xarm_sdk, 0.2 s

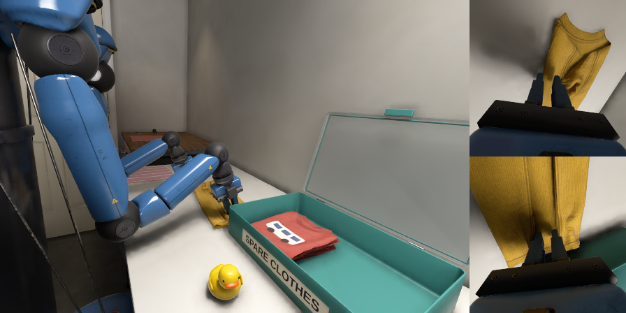R 500 -92 807, 32 2 -95, 94 7 32, 18. L 425 196 813, 41 0 -91, 91 -2 41, 20. Base. Camera 194 -736 1169, 41 88 -22, 91 -41 6
right.set_servo_cartesian([499.8, -91.7, 807.3, 161.3, 0.1, 94.3])
right.set_gripper_position(164)
left.set_servo_cartesian([425.1, 195.7, 812.9, 155.6, -0.3, 88.7])
left.set_gripper_position(182)
base.move(0.0, 0.0, 0.0)

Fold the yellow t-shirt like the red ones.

right.set_servo_cartesian([496.8, -93.1, 807.5, 164.2, -0.3, 94.3])
left.set_servo_cartesian([420.7, 195.8, 812.8, 157.8, -0.3, 88.7])
